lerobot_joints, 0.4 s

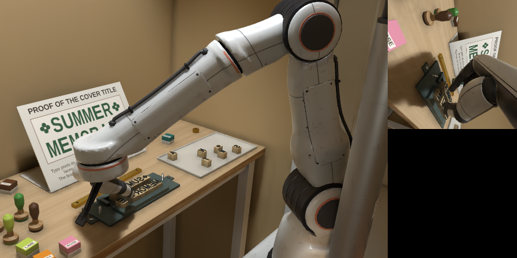R joints -53 8 120 -86 84 40, 469 192 66, 7 -72 -69, 100 9 0, 16, tips 22 40 177, 22 93 178, 9 62 100, -14 58 90, -31 56 81. Torso joints 372. Base. Camera -209 731 571, 60 -71 -37, -75 -66 5
{"j1.pos": -53.2, "j2.pos": 7.9, "j3.pos": 120.4, "j4.pos": -86.0, "j5.pos": 84.2, "j6.pos": 39.7, "grip.pos": 12, "thumb_x.pos": 22.0, "thumb_y.pos": 40.2, "thumb_z.pos": 176.6, "index_x.pos": 21.8, "index_y.pos": 93.3, "index_z.pos": 178.3, "middle_x.pos": 9.2, "middle_y.pos": 61.7, "middle_z.pos": 100.3, "ring_x.pos": -13.9, "ring_y.pos": 57.9, "ring_z.pos": 89.9, "little_x.pos": -30.7, "little_y.pos": 55.8, "little_z.pos": 81.0, "t1.pos": 371.9, "forward.pos": 0.0, "left.pos": 0.0, "turn_left.pos": 0.0}

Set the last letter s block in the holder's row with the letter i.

{"j1.pos": -42.5, "j2.pos": -5.6, "j3.pos": 131.8, "j4.pos": -81.5, "j5.pos": 70.6, "j6.pos": 42.8, "grip.pos": 21, "thumb_x.pos": 21.0, "thumb_y.pos": 32.2, "thumb_z.pos": 176.6, "index_x.pos": 20.8, "index_y.pos": 101.4, "index_z.pos": 178.3, "middle_x.pos": 8.9, "middle_y.pos": 61.8, "middle_z.pos": 104.5, "ring_x.pos": -13.9, "ring_y.pos": 56.9, "ring_z.pos": 93.6, "little_x.pos": -29.7, "little_y.pos": 55.8, "little_z.pos": 84.4, "t1.pos": 371.9, "forward.pos": -0.1, "left.pos": 0.1, "turn_left.pos": 0.0}
